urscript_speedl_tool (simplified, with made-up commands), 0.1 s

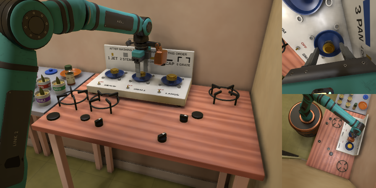R -5 434 1022, 0 100 0, 48 0 88, 66. Camera 522, -1 48 88, 100 2 0

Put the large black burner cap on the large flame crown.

speedl(in_tool([0.038, -0.072, -0.107, 0.01, 0.00, -0.09]), a=5)
rq_move(101)
